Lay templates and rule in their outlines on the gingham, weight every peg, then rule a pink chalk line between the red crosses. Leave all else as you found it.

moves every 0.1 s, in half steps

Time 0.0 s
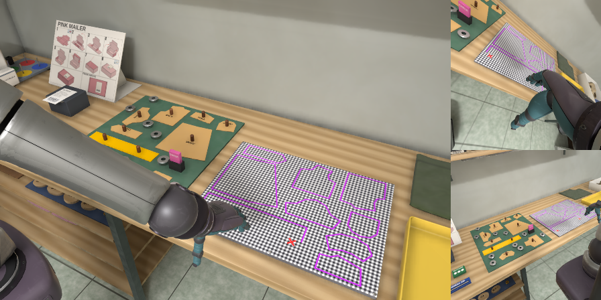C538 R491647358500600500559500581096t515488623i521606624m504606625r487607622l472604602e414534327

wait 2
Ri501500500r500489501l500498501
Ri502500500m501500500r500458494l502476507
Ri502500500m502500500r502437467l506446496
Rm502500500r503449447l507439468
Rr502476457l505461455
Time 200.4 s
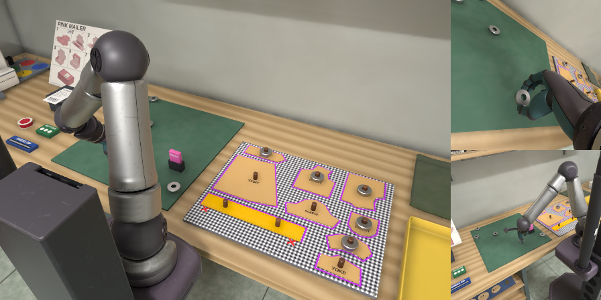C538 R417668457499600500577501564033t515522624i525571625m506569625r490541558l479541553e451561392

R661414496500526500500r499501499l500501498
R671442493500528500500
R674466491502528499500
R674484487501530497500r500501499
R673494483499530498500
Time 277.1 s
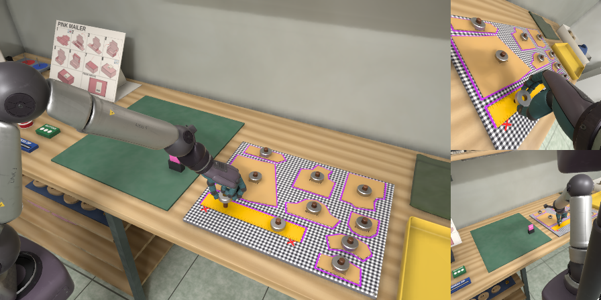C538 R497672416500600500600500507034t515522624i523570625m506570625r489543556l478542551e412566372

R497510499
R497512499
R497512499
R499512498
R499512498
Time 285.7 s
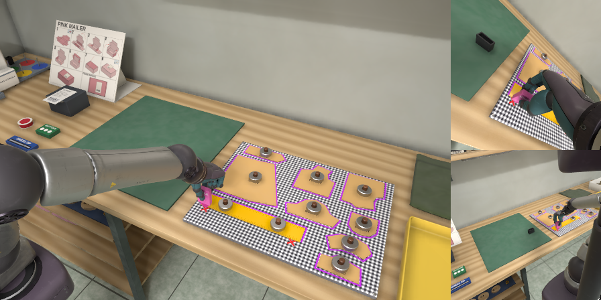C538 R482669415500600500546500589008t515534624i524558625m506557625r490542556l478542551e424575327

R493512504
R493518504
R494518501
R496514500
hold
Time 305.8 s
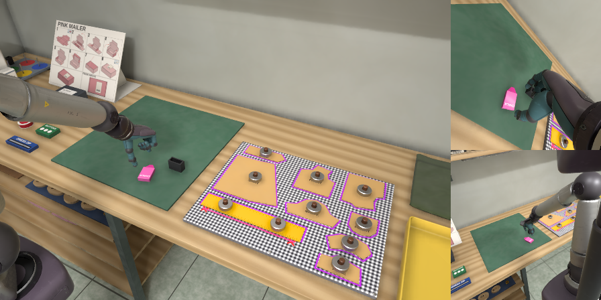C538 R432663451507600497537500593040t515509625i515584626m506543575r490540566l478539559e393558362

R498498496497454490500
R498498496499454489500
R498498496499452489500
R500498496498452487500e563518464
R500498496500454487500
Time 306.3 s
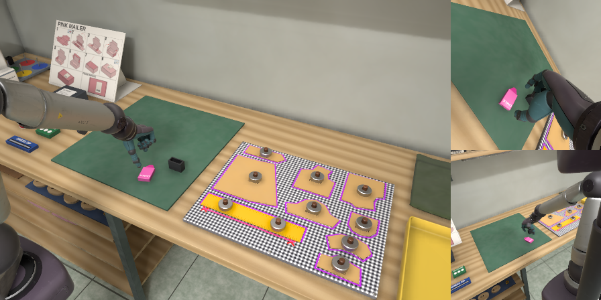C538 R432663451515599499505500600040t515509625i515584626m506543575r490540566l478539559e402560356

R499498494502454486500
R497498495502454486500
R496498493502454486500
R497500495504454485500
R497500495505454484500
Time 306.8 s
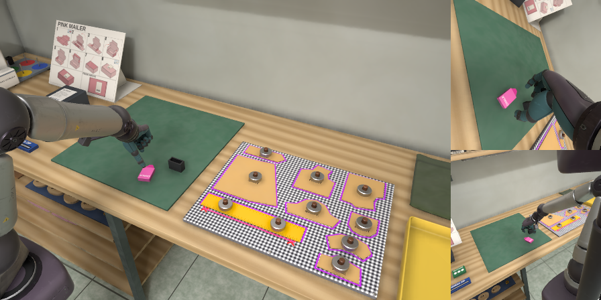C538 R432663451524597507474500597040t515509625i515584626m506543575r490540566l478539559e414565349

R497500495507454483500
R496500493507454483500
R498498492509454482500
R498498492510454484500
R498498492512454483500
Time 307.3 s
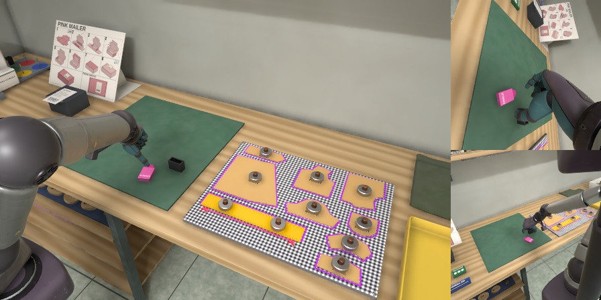C538 R432663450531593521445500584040t515509625i515584626m506543575r490540566l478539559e426573341

R499500494514454484500
R501500493514454484500
R500502491515454486500
R500500491517456485500
R498500492518456487500
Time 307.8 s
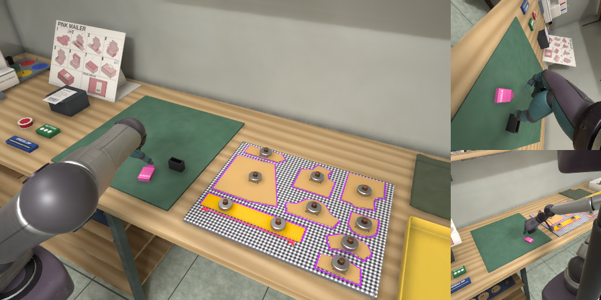C538 R432663449532586540422500563040t515509625i515584626m506543575r490540566l478539559e439586332

R501500493520454486500
R501502493521454487500
R503502492521454487500
R503502492521456489500
R501502493521456492500
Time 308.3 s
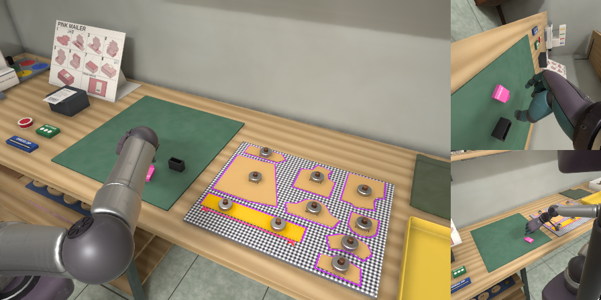C538 R433663449523577560407500536040t515509625i515584626m506543575r490540566l478539559e450606324

R502504495520462495500
R500508496516468496500
R500520496510478497500
R498538496
R497554499502494499500
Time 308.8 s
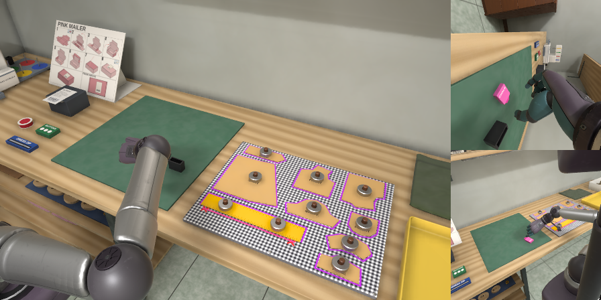C538 R433667449513571569402500519040t515509625i515584626m506543575r490540566l478539559e455621323

R497564499
R497558499
R497544499
R497526499
hold
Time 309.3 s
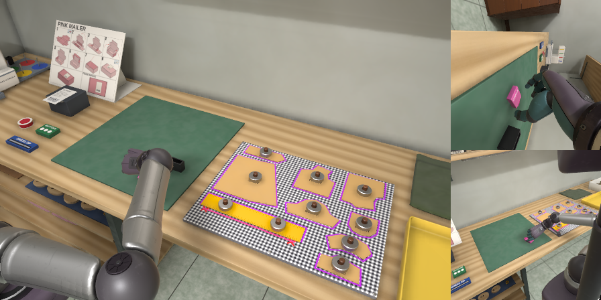C538 R432676449512571570402500518040t515509625i515584626m506543575r490540566l478539559e457627323

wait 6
R498498501
hold
hold
R497502499
R497506499
R498514501
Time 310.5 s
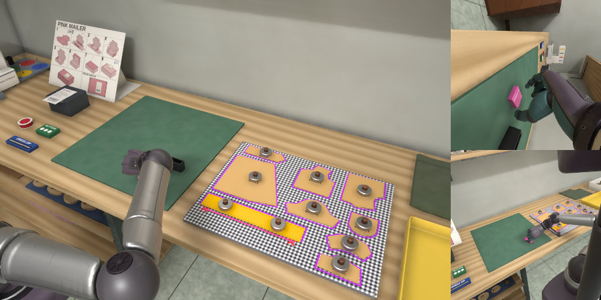C538 R432677449513571570402500518040t515509625i515584626m506543575r490540566l478539559e457627323

R498522501
R496528502
R496530502
R496524502
R498516501502500499500
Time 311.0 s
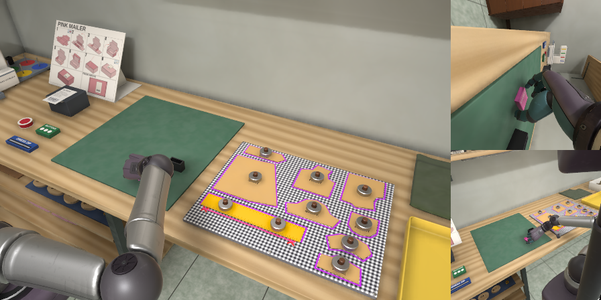C538 R432682449513571570402500518040t515509625i515584626m506543575r490540566l478539559e458629324

hold
hold
hold
R498502501497498499500t501505500i500495500
R499504498t501511500i500489500
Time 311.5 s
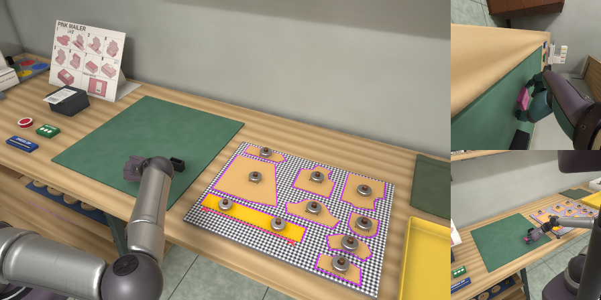C538 R432683449513570570402500518037t514511624i514583626m506543575r490540566l478539559e458630324

Rt501511500
Rt501510500i501488500
R500502500t501510500i501493500
Ri501492500
Rt501504500i501491500
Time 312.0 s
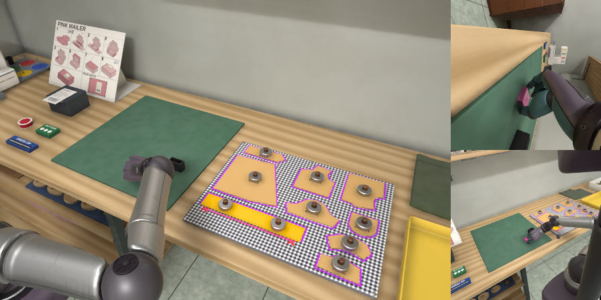C538 R432683449512571570401500517022t513523625i514575626m506543575r490540566l478539559e458630325

Rt502503499i502491498m500500499r500500499
Rt503510497i503484496m500500497r500500497l501500498
Rt503518495i504478494
Rt503520495i503478495m500500497r500500497l501501497
R500496500m500500497r500500497
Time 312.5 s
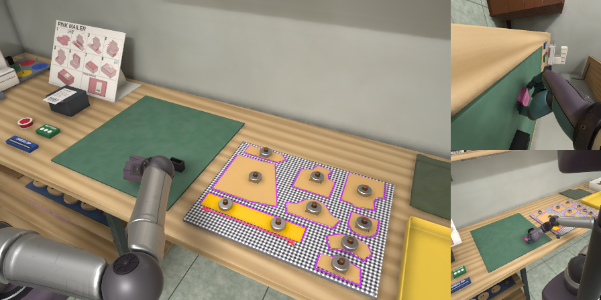C538 R432683449512571570401500517020t514523624i514572625m506543571r490540563l479540557e458630325

R500486500m500500497r500500497l500500498
R498466501t503520495m500500497r500500497l500500498
R497446499t501515497i502486497m500500497r500500497l500500498
R497430499t500509498i502491498m500500497l500501498
R497424499m500500497r500501497l500501498
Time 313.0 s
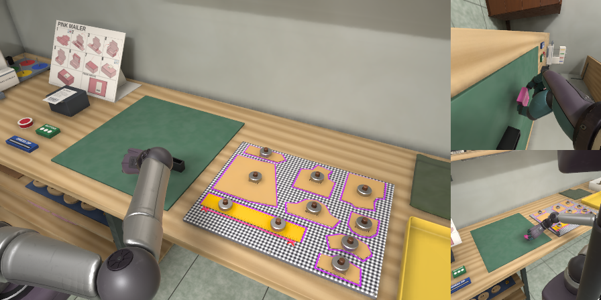C538 R432675449513571569402501517021t515522624i515572626m506543566r490540559l479540553e457626324

R497420499m500500497l500501498
R497420499m500501498l500501498
R498420501500504500500m500501498r499501499
R501422502496508502500
R503430505492516502500
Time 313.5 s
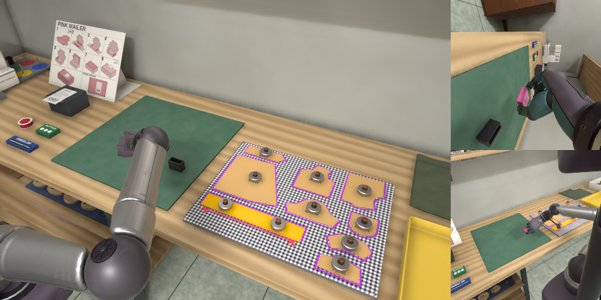C538 R432660450514572568402500520022t514522624i515572625m506544563r490542557l478541551e455618324

R505444511486524503500t501510498m500501500r500501499
R507462514482532504500
R509478518481538507500
R512488519479542508500
R513494521479542511500
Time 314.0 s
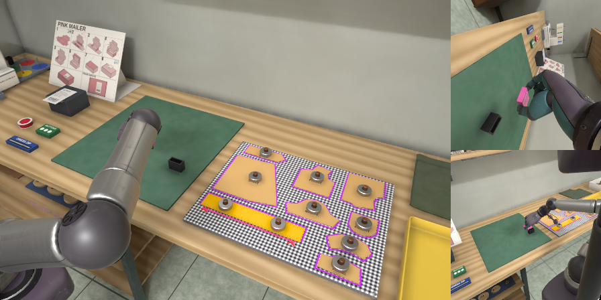C538 R435654452525580554409500542022t514522624i515572625m506545563r490542556l478541551e449602328

R514496520479542511500
R514496520479544513500
R514496520480544514500
R514496520480544514500
R516496519483544515500
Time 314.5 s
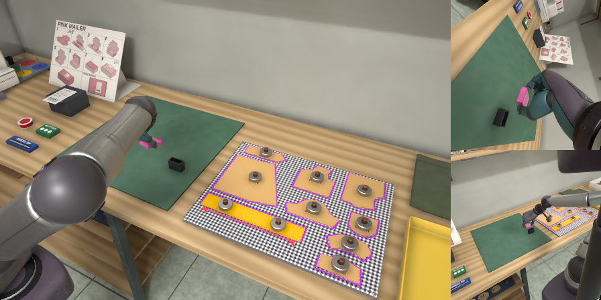C538 R438654456530590533425500566022t514522624i515572625m506545563r490542556l478541551e440587336

R515496517483544515500
R515496517486544516500
R515496517487544518500
R517496516487544520500
R516496514487544520500
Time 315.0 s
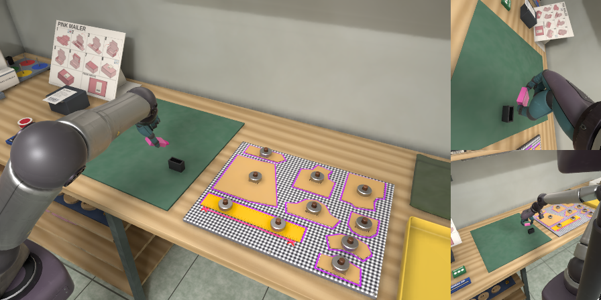C538 R441654459525596515448500586022t514522624i515572625m506545563r490542556l478541551e433578345

R516496514489544519500
R515496513492544520500
R515496513493544521500
R517498512495544521500
R517498512495544521500
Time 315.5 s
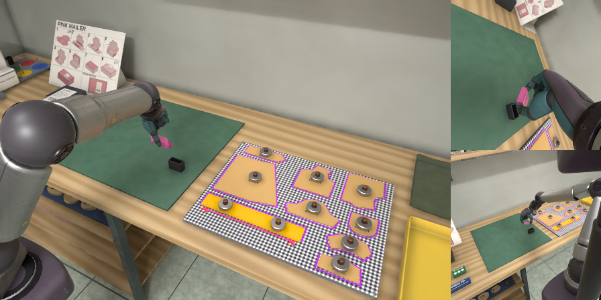C538 R444654461514599503476500597022t514522624i515572625m506545563r490542556l478541551e427573352

R516498510496544520500
R515498508497544521500
R515498508499542521500
R515498508502542521500
R516498505502544521500
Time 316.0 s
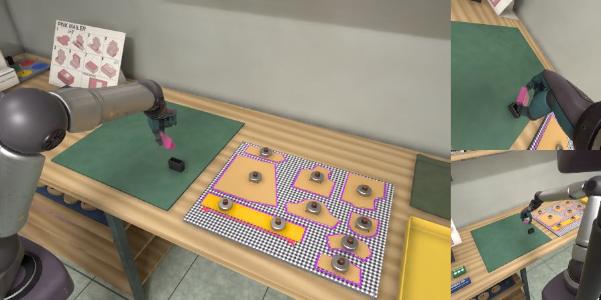C538 R447654463500600500505500600022t514522624i515572625m506545563r490542556l478541551e423570356

R513498504504544521500
R515498504503544519500
R513498503504544518500
R513500500505544520500
R512498501507544519500
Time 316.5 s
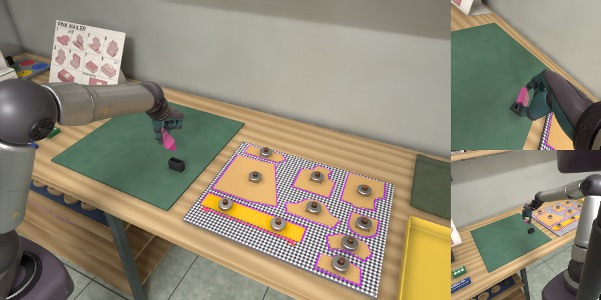C538 R449654464487599505535500594022t514522624i515572625m506545563r490542556l478541551e419568359

R513498498509544518500
R511498499510542515500
R510498497510542515500
R510500497512544514500
R509500496512544514500
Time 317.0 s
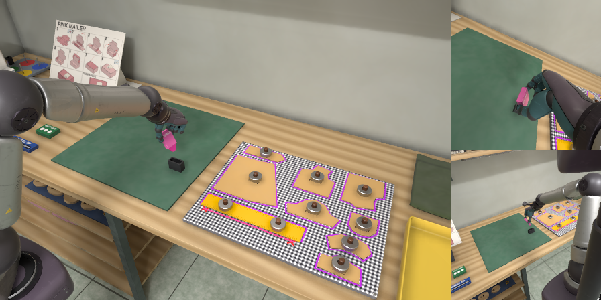C538 R451654464479596517561500579022t514522624i515572625m506545563r490542556l478541551e413565361

R509500496511544513500
R506500495513544512500
R506498495513544512500
R505500493514544511500
R505498493513544509500
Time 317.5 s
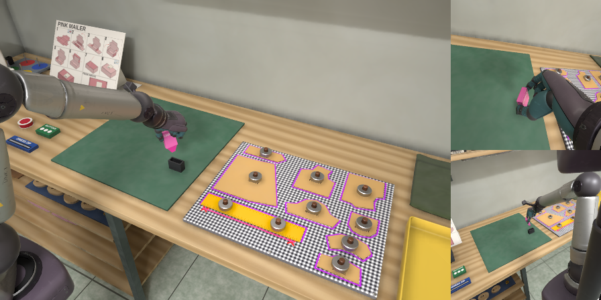C538 R453654464478592531582500558022t514522624i515572625m506545563r490542556l478541551e405562364

R505500493515544508500
R504500491514544506500
R504500491514544506500
R502498490514542506500
R503496492515542504500
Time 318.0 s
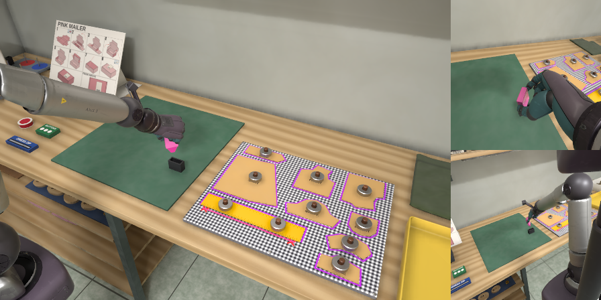C538 R454654464484588544594500534022t514522624i515572625m506545563r490542556l478541551e394560370

R502498490515542504500e428498543
R502498490514542502500t502511498i501490498r500501500e425502546
R502498490516542501500t502510498
R502498490516542501500
R500498491515542499500t501510498
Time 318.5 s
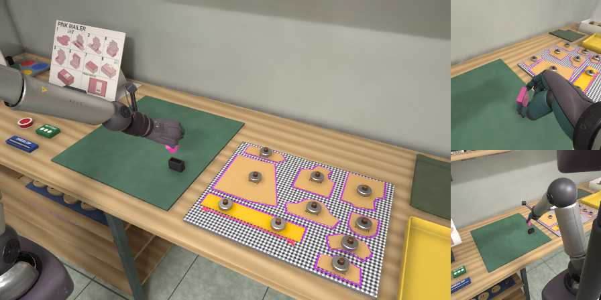C538 R455655462498583556600500503022t515522624i515572625m506545563r490543556l478541551e379561380

R500494491515544499500
R500494491516544496500
R500494491516544496500t500513498i501488498
R500496491515544495500t500510498i501491498
R500496491515544495500
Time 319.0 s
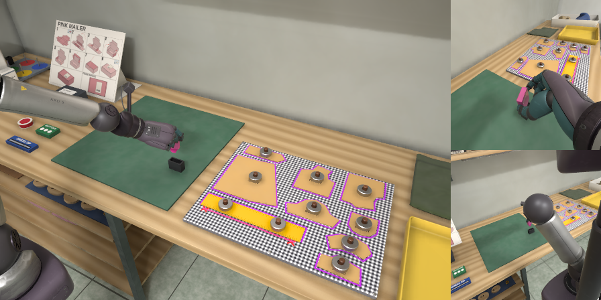C538 R455654461517576562597499474022t515522624i515572625m506545563r490543556l478541551e359568393

R500496491515542495500
R498496492513538496500
R498500492509530496500
R499508494507522496500
R502520495
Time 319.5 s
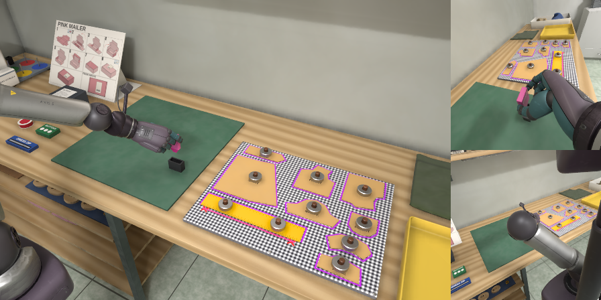C538 R456655460533571562588499453022t515522624i515572625m506545563r490543556l478541551e345578401

R503534496
R503536496
R501530497
R501520497
hold
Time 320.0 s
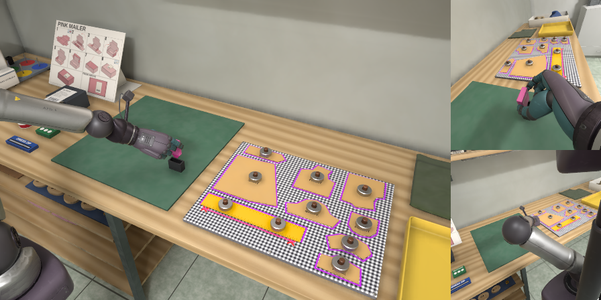C538 R456660460535571562588499452022t515522624i515572625m506545563r490543556l478541551e344583406

hold
R501500497
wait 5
R503498496
hold
hold
hold
hold
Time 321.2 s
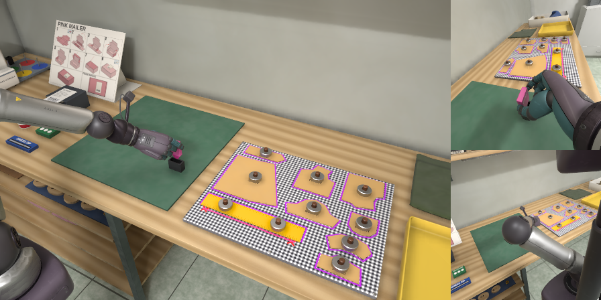C538 R456661460534571562588499452022t515522624i515572625m506545563r490543556l478541551e344583407

R500502496498500505500
R502506495496498511500
R504510494495496516500
R505510497492496520500
R507510501490494521500
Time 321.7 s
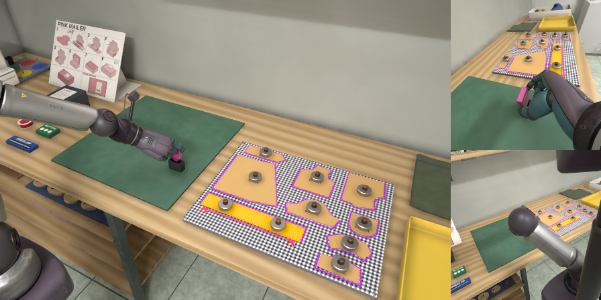C538 R456663459527575560588505453022t515522624i515572625m506545563r490543556l478541551e350578404

R508508503488494521500
R507510501487494522500
R505510502488494521500
R504510500489494519500
R503510501
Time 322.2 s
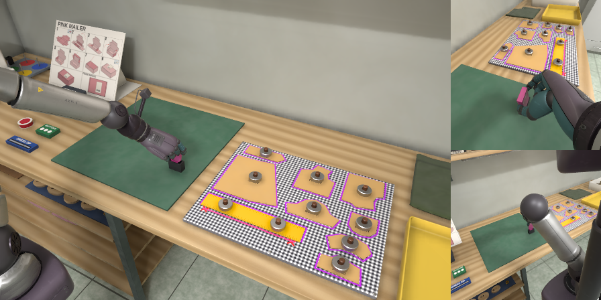C538 R457665460514583554589514456022t515522624i515572625m506545563r490543556l478541551e364571399

R501512497
R499512498
R501508497t499510498
R504504498
R506502499i501490498
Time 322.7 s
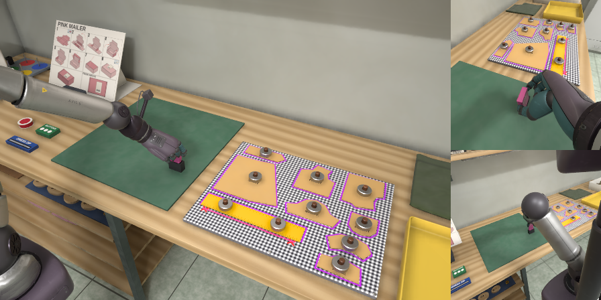C538 R457667460512583554589515456022t514522624i515572625m506545563r490543556l478541551e367570399

R511502499t500513497i502488498
R513500500t500515497i502486498
R511500499502500499500t500517496i502484497
R508500498504502498500t500520495i502483496
Rt500522495i502481495
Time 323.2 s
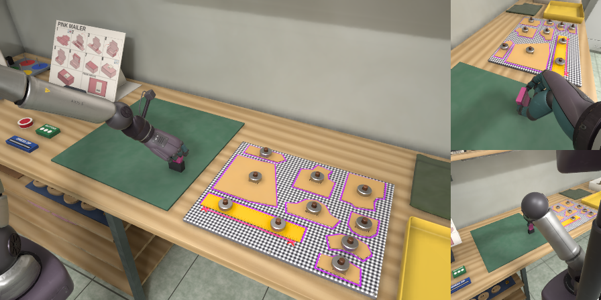C538 R459667461513583554589515456022t515522624i515571625m506545563r490543556l478541551e368571400

R502504495505502493500
R498508492508504489500t500521495i503481495
R493512490510506484500
R502498499499500503500
hold
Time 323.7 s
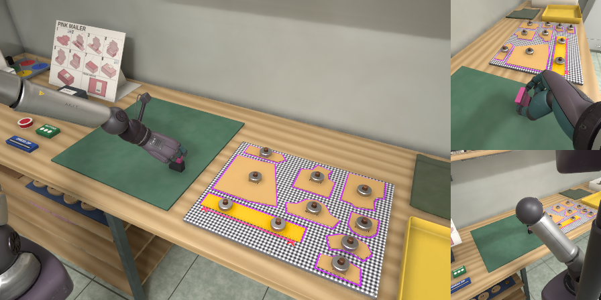C538 R458668461517581556588513455022t515521624i516570625m506545563r490543556l478541551e363574403

hold
R504496498497498504500
hold
hold
R502500495501500497500
R501504493506502490500
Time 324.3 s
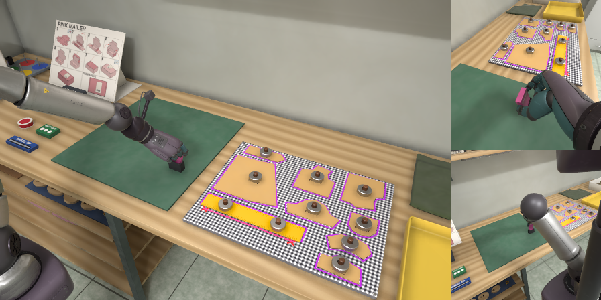C538 R459667461514582555589514456022t515521624i515570625m506545563r490543556l478541551e367571401

R497510490509504482500
R493512490510504479500
R490512489511504477500
R490512489510504479500
R491512491508504480500
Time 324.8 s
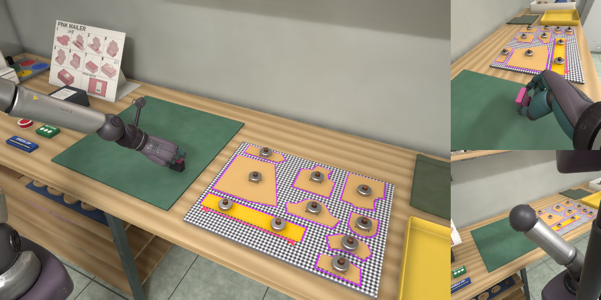C538 R457669460525576560589506455022t515521624i515570625m506545563r490543556l478541551e354579407

R489510492506504481500
R492510493505504484500
R492508493505504488500
R497504495505502493500
R498502496t500519495i502485496
